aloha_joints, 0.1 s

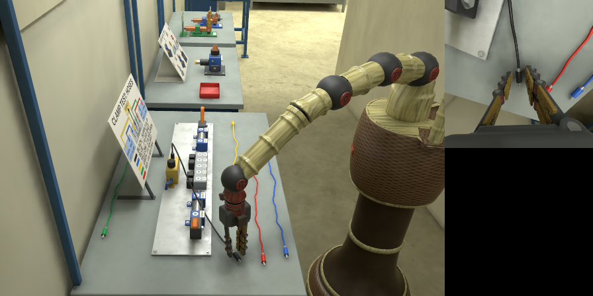R joints -43 79 9 36 6 56 -90, 616 575 884, -6 7 -100, -78 -63 0, 29. Torso joints 421. Base. Camera 520 1502 1880, 13 -83 -54, -98 -18 3
[-0.745, 1.375, 0.155, 0.631, 0.112, 0.973, -1.568, 0.22, 0.421, 0.000, 0.000, 0.000]

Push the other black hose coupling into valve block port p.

[-0.748, 1.387, 0.158, 0.631, 0.109, 0.948, -1.559, 0.22, 0.421, 0.000, 0.000, 0.000]
